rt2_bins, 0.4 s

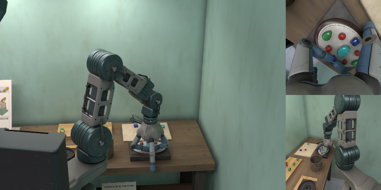R 423 -264 15, 1 0 -100, 23 -97 0, 8, tips 0 -13 122, 111 0 148, 0 14 122, -101 0 154. Base. Camera -1012 -436 951, 90 13 -42, 14 -99 1

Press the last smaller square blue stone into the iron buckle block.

0 129 128 136 128 128 128 230 128 128 128 128 128 128 128 129 128 128 128 128 128 128 128
